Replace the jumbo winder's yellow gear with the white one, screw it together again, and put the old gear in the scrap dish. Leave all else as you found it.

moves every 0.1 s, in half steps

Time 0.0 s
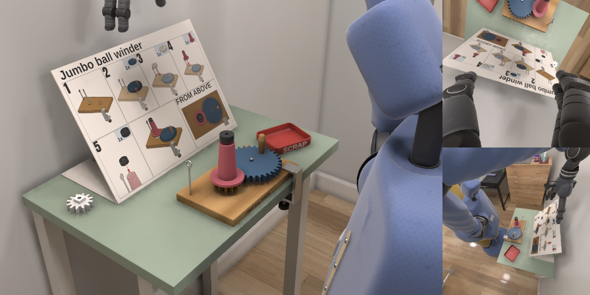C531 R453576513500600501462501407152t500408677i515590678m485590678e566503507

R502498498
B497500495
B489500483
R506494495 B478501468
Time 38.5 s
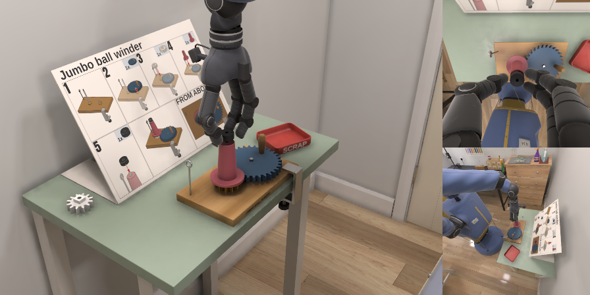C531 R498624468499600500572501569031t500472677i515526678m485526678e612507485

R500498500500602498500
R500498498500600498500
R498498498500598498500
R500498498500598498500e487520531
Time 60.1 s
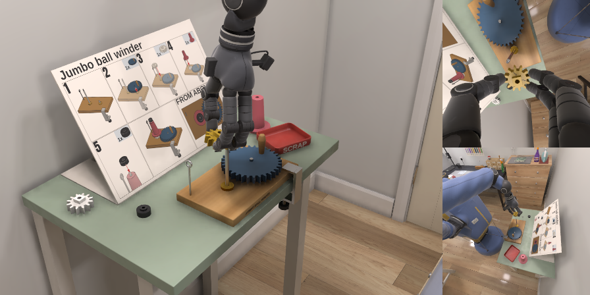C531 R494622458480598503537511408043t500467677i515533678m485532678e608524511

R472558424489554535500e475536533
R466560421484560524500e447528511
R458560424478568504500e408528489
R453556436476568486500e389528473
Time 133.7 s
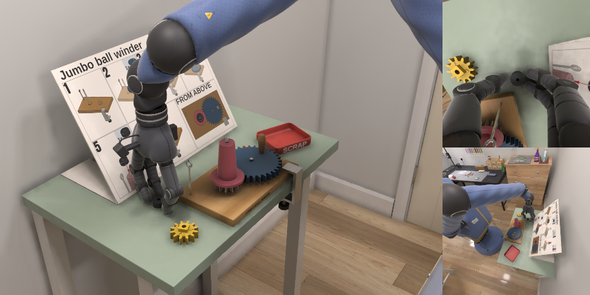C531 R464658459500600500439500579035t500470677i515528678m485528678e567532492

hold
Rm500494500
Rt500506500i500495500m500494500
Rt500505500i500495500m500494500
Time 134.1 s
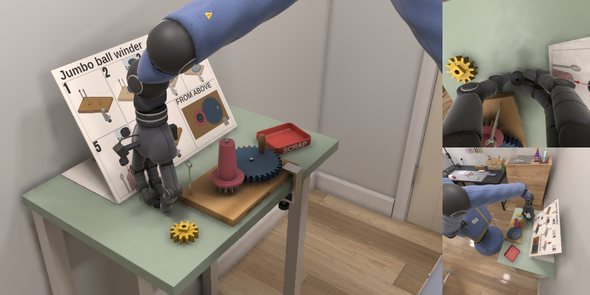C531 R464658459500600500439500579024t500476677i515524678m485522678e567532492

Rt500502500m500498500
Rt500502499i500499500m500498499
Rt500505498i500498499m500496498
Rt500509496i500496498m500493497
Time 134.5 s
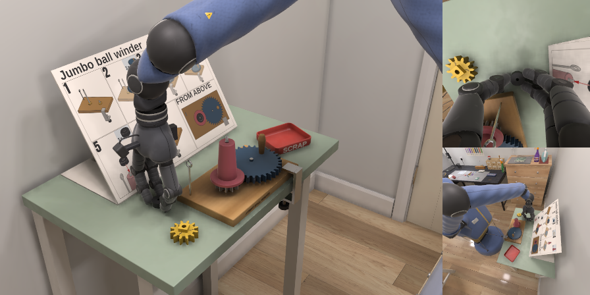C531 R464658459500600500439500579021t500478677i515522678m485521679e567532492

Rt500509497i500494498
R500482496
R500454496
R500416498
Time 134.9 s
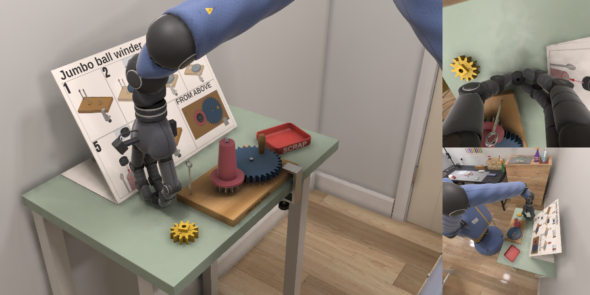C531 R464654459500600500439500579019t500479676i515522678m485519678e568530490

R502384498t500506498i500495498m500495499
R506368499t500505498m500496499
R512366501
R539382506t500506498i500494498m500495499
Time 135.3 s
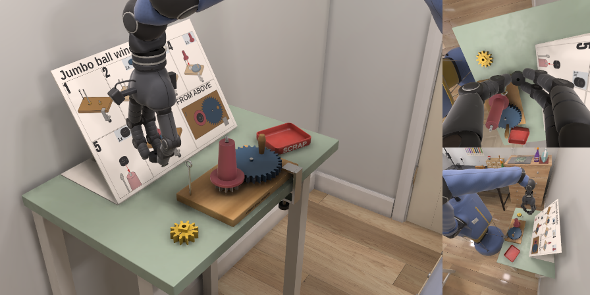C531 R465627459500600500439500579019t500479676i515522678m485519678e578519482

R578410516t500507497
R611444527
R628476531t500507498m500495498
R615506527
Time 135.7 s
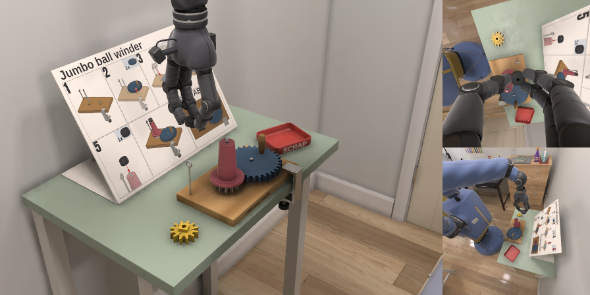C531 R486614465499600500439500579019t500479676i515522678m485519678e601511486

R584532518
R547538507
R518524500
R504508498
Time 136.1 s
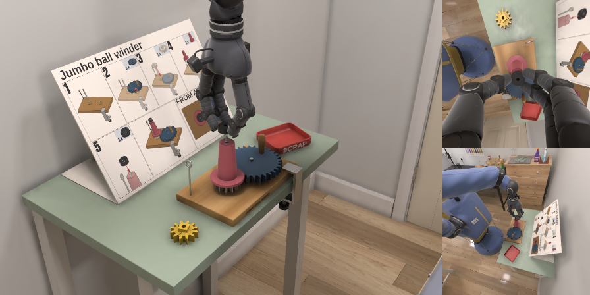C531 R499620468500600500439500579019t500479676i515522678m485519678e610512494

hold
hold
hold
hold
R500500496
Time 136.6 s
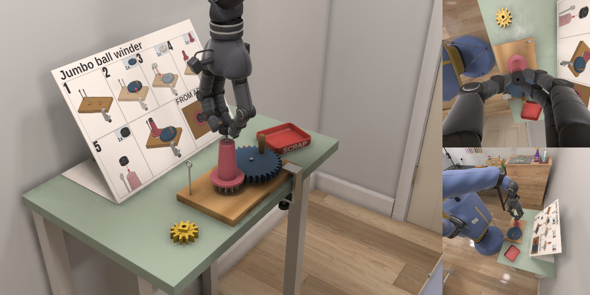C531 R499620468500600500439500579019t500479676i515522678m485519678e610512494

R502502496
R502506496
R502508498
R502510498
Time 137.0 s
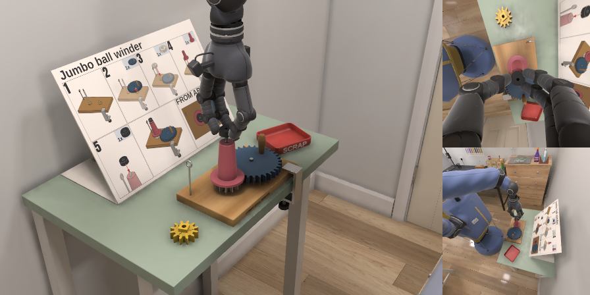C531 R499622468500600500439500579019t500479676i515522678m485519678e610513494

R500510496
R500510496
R500508496
R500494496
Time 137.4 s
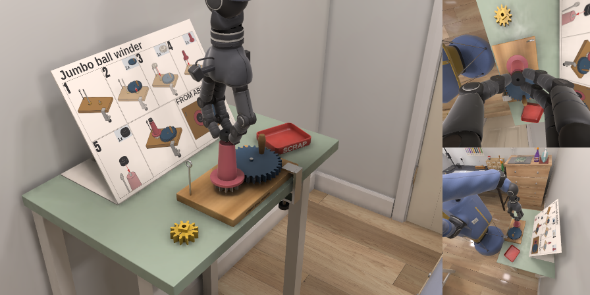C531 R499624468500600500439500579019t500479676i515521677m485520678e609514495

hold
hold
hold
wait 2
R497496494500542500500
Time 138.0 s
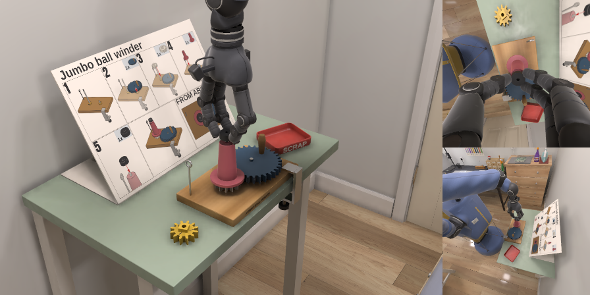C531 R499624468500600500439500579019t500479677i515522678m485520678e609514495

R497496494500584500500
R496496496500598500500
R496496496500600500500e485522528
R496496496500602500500
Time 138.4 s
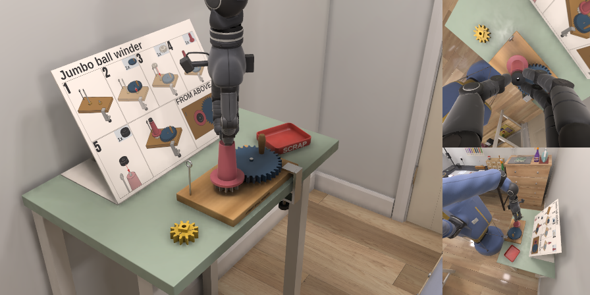C531 R499624467500600500502500600019t500479677i515522678m485520678e607518502

R496496496500602500500
R496496498500602500500
R496496498500602498500e484522522
R496496498500600498500
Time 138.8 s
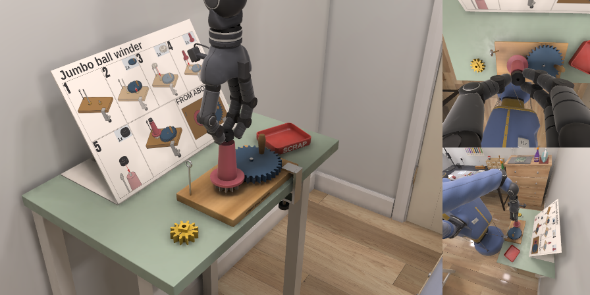C531 R498624467500600499571500571019t500479677i515522678m485520678e604523507

R496496500502600500500
R498496500502600500500e486520522
R498498500500600500500
R498496500500598500500
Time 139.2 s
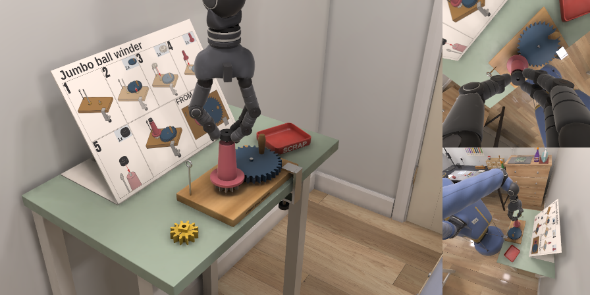C531 R498624468500600500600500503019t500479677i515522678m485520678e601528512

R500496502500596498500e490518517
R500496500500596498500
R502498500500594500500e495514511
R502498500500590500500e507494493
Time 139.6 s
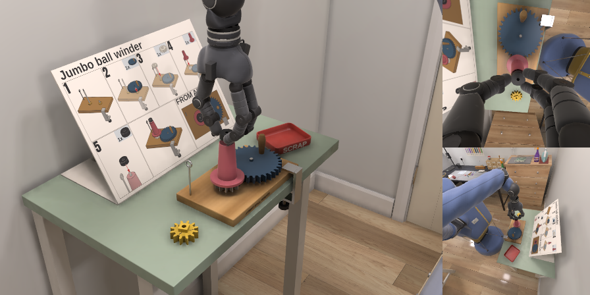C531 R498624469500600500577500436019t500479677i515522678m485520678e599531515

R502496498500588500500
R502496498500588498500e495508509
R502498500500588498500
R502496498500586500500e506492495
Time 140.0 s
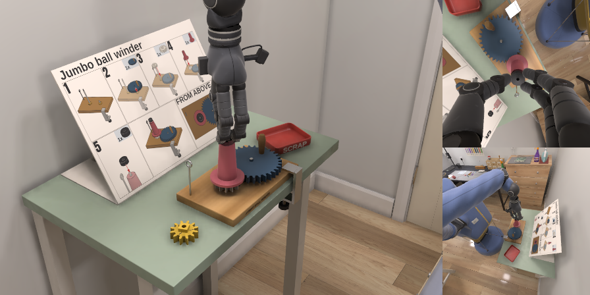C531 R498624469500600500521500402019t500479677i515521678m485519678e599532516

R504496498500586500500e509488491
R504496496500588500500i500493498m500495499
R502498496500588500500e497510508
R502498496500588498500e505490491
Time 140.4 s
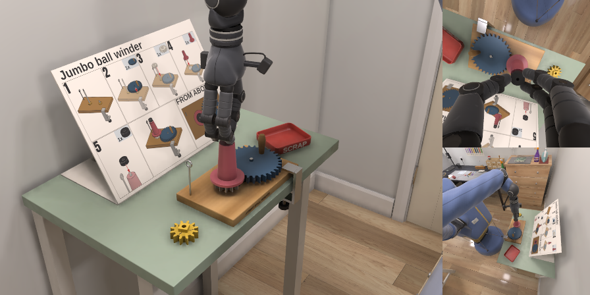C531 R498624469500600500456500410019t500479677i515521678m485519678e600531516

R501496494500590498500e504494496
R501498494500592500500
R502498496500592500500e497512512
R501498494500590500500e507492493
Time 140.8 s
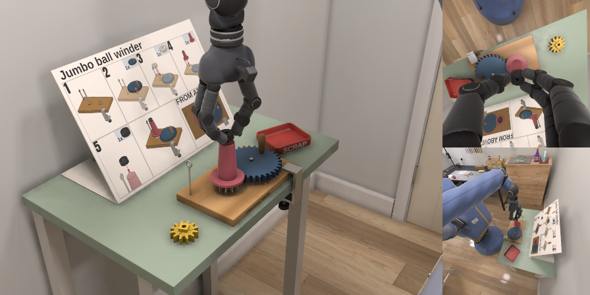C531 R499624469500600500409500459019t500478677i515521678m485519678e600531515

R501498494500590500500e506496497
R501496494500590500500
R499498494498592500500e490520519
R499498494498580500500
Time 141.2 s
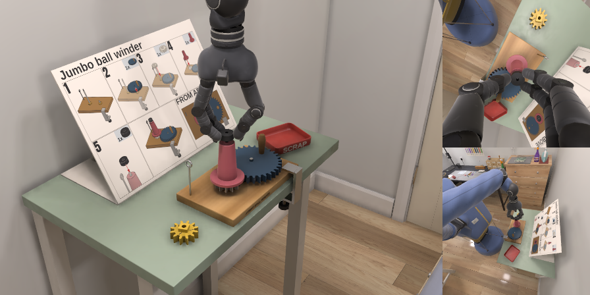C531 R499624468500600500404500526019t500478677i515521678m485519678e600532516

R499498494500544500500
hold
hold
R500498498500500500500
hold
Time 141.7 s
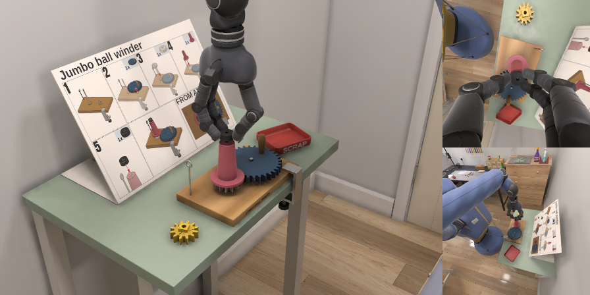C531 R499624468500600500411500545019t500479677i515521678m485519678e599533517

R500498496
hold
R500498498
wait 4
R500498496500496500500t500505498i500497499m500498499e504494496
R497498494500492500500t500501500i500499500m500499500e507486487
R497496494500490500500t500499500i500501500m500502500e509484485
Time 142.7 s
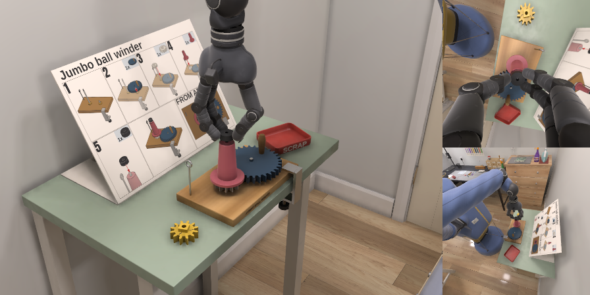C531 R499624468500600500410500543019t500478677i515521678m485519678e600531515

R498498496500482500500t500497500i500503500m500503500e511484485
R498498496500452500500t500496500i500504500m500504500
R500498498500422502500t500493500i500507500m500508500e513484487
R500498500500408502500i500504500
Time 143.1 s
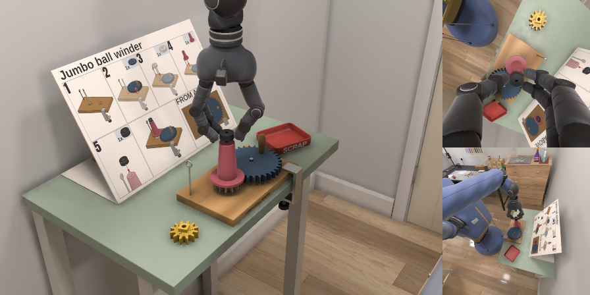C531 R499624468500600500400500509028t500473677i515525678m485524678e602527512

R502498500500404500500t500497499i500503500e513482485
R500498498500404500500m500501499
R498498498500404502500e510482481
R498498500500404502500
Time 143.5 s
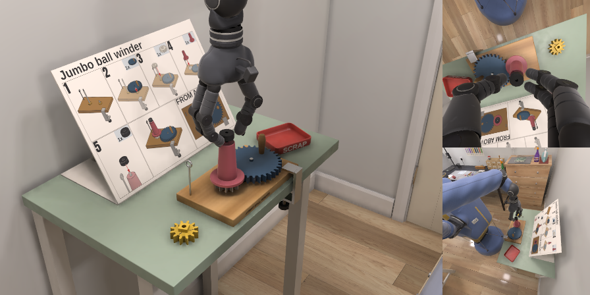C531 R499624468500600500420500440035t500470676i515528678m485528678e604523507

R500496498502408500500
R500498498502414500500
R498498496500412502500
R500498498500406502500
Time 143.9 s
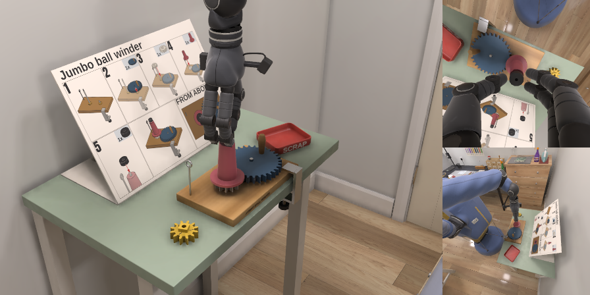C531 R498624468500600500476500403035t500470676i515528678m485528677e606519503

R500498498500404500500
R498496496500402500500e505482473
R498498496500400500500
R500498496500400502500e509480469
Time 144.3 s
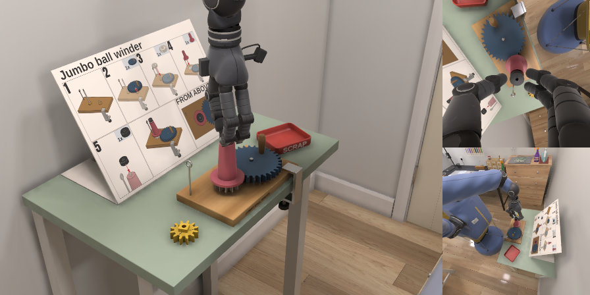C531 R498624468501600500548499412035t500470676i515528678m485528677e608515498

R500498496500402502500
R500498496502402502500
R500498496500402502500e509478467
R500498496500402500500
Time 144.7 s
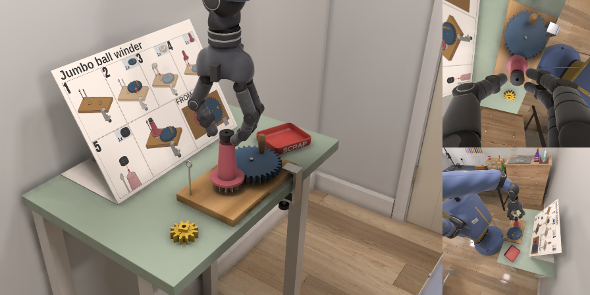C531 R498624468500600500595500469035t500470676i515528678m485528677e610511490

R500498496500400500500
R500498496500400502500
R502498496500398502500e512482461
R502498496500396502500
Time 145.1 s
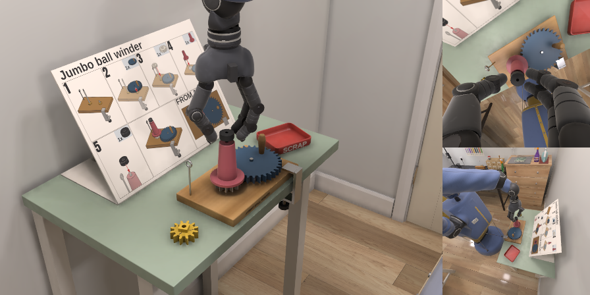C531 R498624468500600500590500544035t500470676i515528678m485528677e611506481

R501496494500396502500
R502496496500398502500e506480457
R502498498500398500500
R502498496500396500500
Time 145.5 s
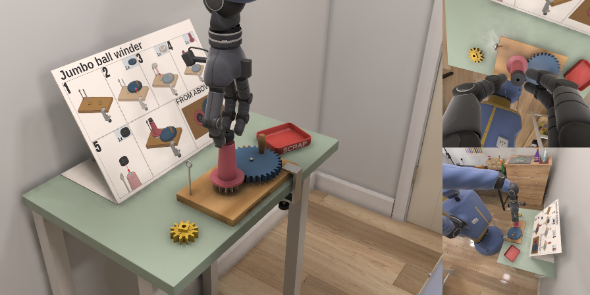C531 R498624468500600500533500594035t500470676i515528678m485528677e613502471

R502500498500396500500
R502498498500410502500e504488459
R502496498500450502500
R502496498500484500500
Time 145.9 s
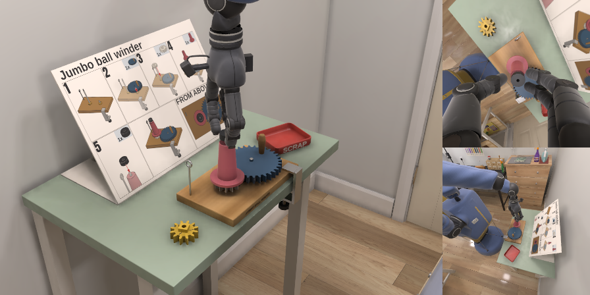C531 R498624468500600500472500596035t500470676i515528678m485528677e614499463

hold
hold
R500498496500504500500t500504500i500495500m500496500e497504514
R500498496e498508524
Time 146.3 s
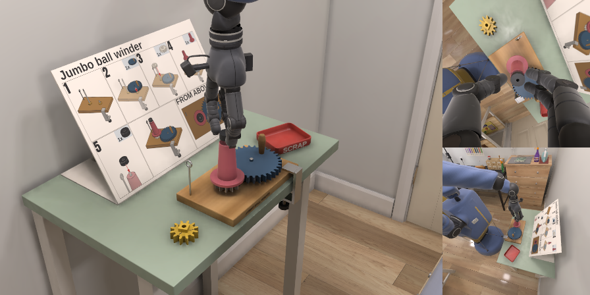C531 R499624468500600500472500596034t500471676i515527678m485527677e614499464

R500498498500504500500t500504500e499508526
R500498498500504500500t500504500i500495500m500496500e498508524
R500498498500504500500t500504500i500495500e498508524
R500498498500510500500t500504500m500496500e495512535
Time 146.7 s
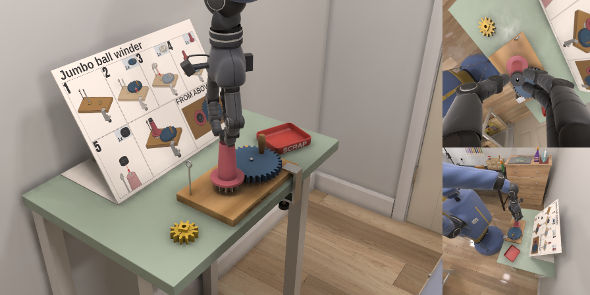C531 R498624468500600500475500597023t500476676i515522678m485522677e614501469

R500498496502544500500t500504500i500501500m500496500e488532582
R500500498502580500500t500501500i500499500m500501500e480550617
R498500500500598500500t500503499i500495499m500497499
R498498498500602498500t500507497i500492497m500495498
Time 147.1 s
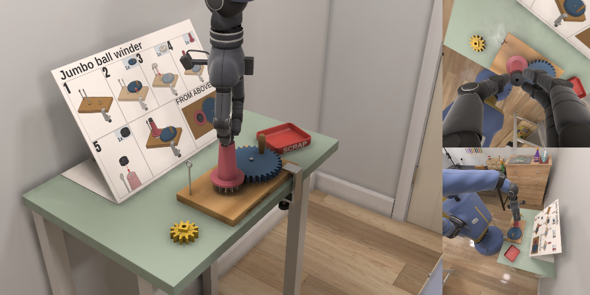C531 R498624468499600500525500597022t500476677i515521678m485522678e611509488

R498498496500600498500t500510496i500492497m500494498
R498498498500600498500
R498498500500600498500t500509497i500492498m500494499
R498498500502600500500m500495499e487522529
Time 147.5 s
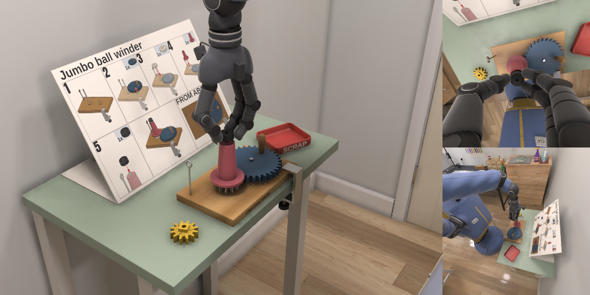C531 R498624468500600499585500553019t500478676i515520678m485520677e608514497

R500498500502600500500
R500498500500600498500e487522529
R500498500500598498500
R500498500500592500500
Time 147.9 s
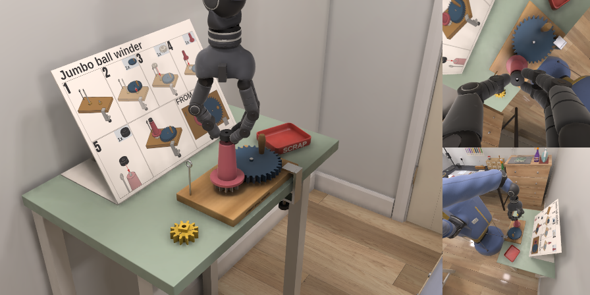C531 R498624468500600500598500481019t500478676i515519678m485520677e606519503

R500498500500588500500e495512515
R502498500500588498500
R502498498502594498500e491514513
R502498500500596500500
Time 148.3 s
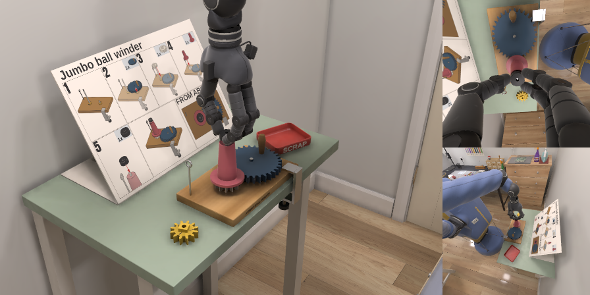C531 R498624469500600500563500423019t500478676i515520678m485520678e605522506

R502498498500596500500e490520523
R502498498500596498500
R502498498500596498500
R502498498500596500500e490520521
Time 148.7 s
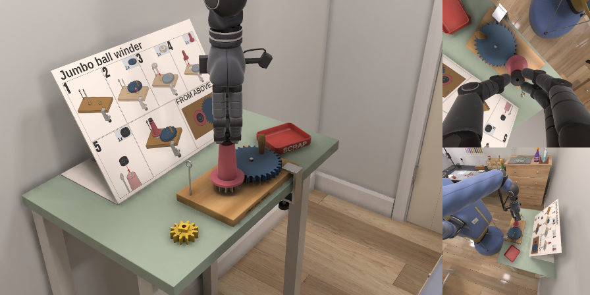C531 R498624469500600500495500400019t500478676i515520678m485520678e602527512

R502498498500596500500
R502498496500594498500
R502498496500594498500e487518515
R500500496502592500500
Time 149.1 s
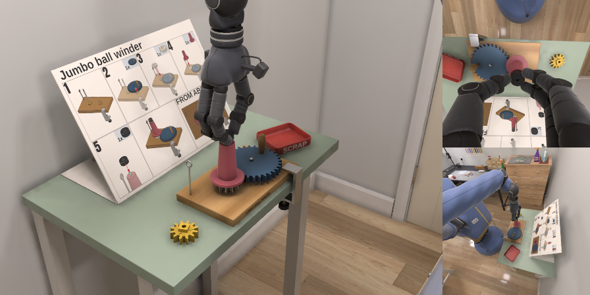C531 R499624469500600500431500428019t500479676i515520678m485520678e601531515

R500498496500588500500e496506504
R500498496500586498500e505490491
R500498496500588500500e502496496
R500498496500590500500
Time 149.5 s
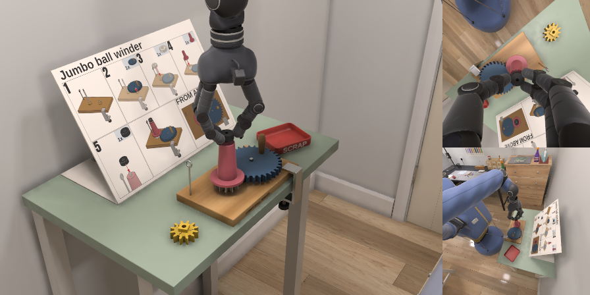C531 R499624468500600500401500487019t500478676i515519678m485520677e600530515

R500498496500592500500e491518515
R498498496500588500500
R500498496500554500500
R500498498500518500500
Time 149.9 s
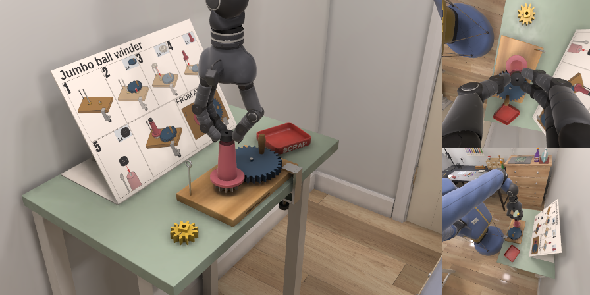C531 R499624468500600500410500543019t500478676i515519678m485519677e599534518

hold
hold
R500498498500496500500t500507498i500494498m500497499e505490491
R500498498500494500500t500502499i500498499m500499499e509482485
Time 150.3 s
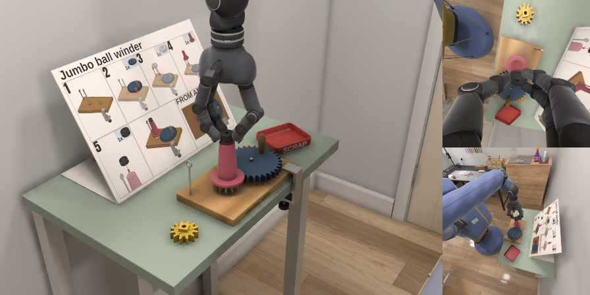C531 R499624468500600500410500544019t500478676i515519678m485519677e599533517

R500498498500490500500t500499500i500501500m500501500e511482485
R500498498500482500500t500498500i500502500m500502500e511484485
R500498498500452500500t500497500i500503500m500504500
R500498498500420502500t500496500i500504500m500505500e511484485
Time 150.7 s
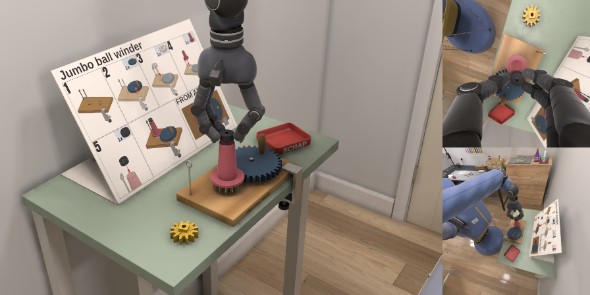C531 R499624468501600500403501526024t500475676i515522678m485521677e601529513

R500498498500406502500i500504500
R502498498502406500500i500504500e510482483
R500498500502406500500
R498498498500402500500m500501501e510480481
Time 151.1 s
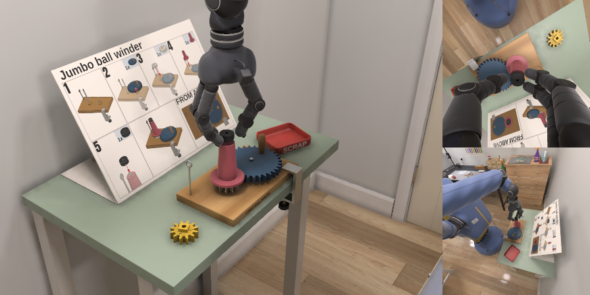C531 R499624469500600500407500465031t500472677i515526678m485525677e603525509

R498498498500402500500
R500498498500410502500e512482481
R500498498500414502500
R500496498500412500500e503494494
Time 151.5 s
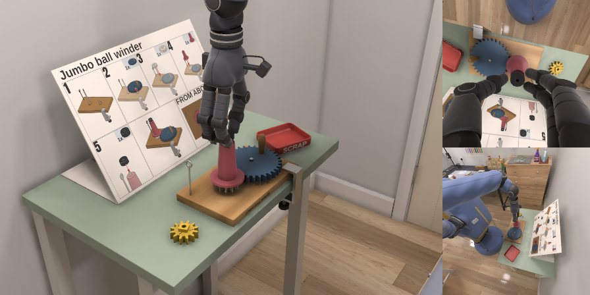C531 R499624469500600500460500408032t500472676i515527678m485526678e606520504

R498498498500406500500
R498500498500402500500e506486481
R500498496500402502500
R500496496502402502500e509480471
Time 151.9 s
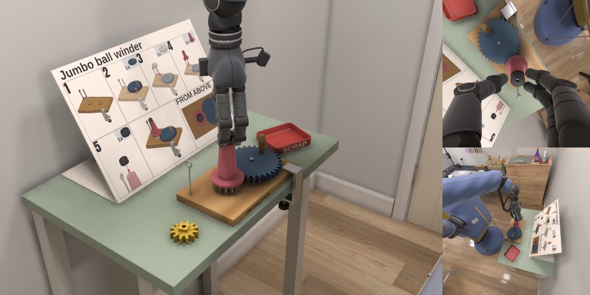C531 R498625469500600500531500405032t500472676i515527678m485526678e607517501

R498498496502402502500
R498498496500402500500e509478469
R500500496500400500500
R500498496500400502500
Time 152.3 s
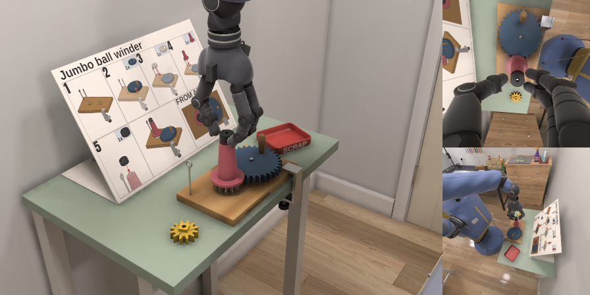C531 R498625469501600500588500452032t500472676i515527678m485526678e609512493

R502498496500402502500e509480467
R500498496500402500500
R499496494500400500500
R500498496500398502500e510482463
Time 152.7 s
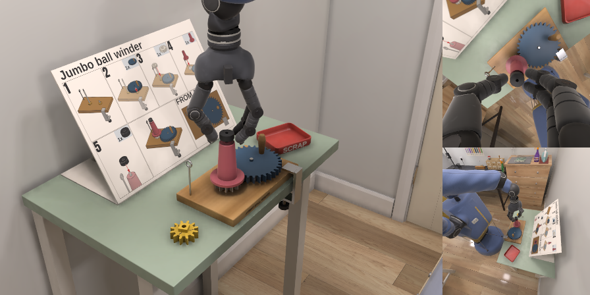C531 R498625468501600500597499525032t500472676i515527678m485526678e610508485

R502498496500398502500
R501496494500396502500
R502498496500396502500e508482459
R502500498500398500500
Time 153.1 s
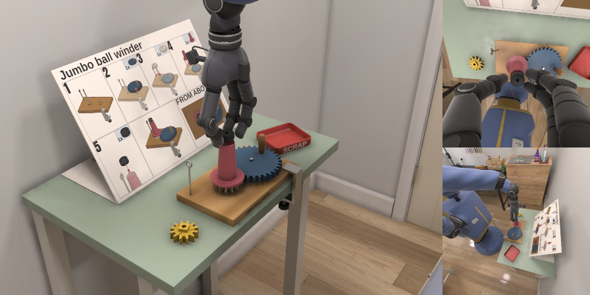C531 R498625468500600500550500586032t500472676i515527678m485526678e612503475

R502498498500398500500
R502498498500396502500e504484457
R504498498500408502500
R502496496500448500500
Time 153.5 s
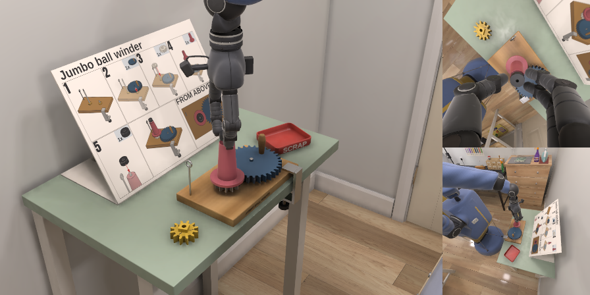C531 R499625468500600500478500598032t500472676i515527678m485526678e613500465

hold
hold
hold
R502498496500504500500t500505500i500494500m500494500
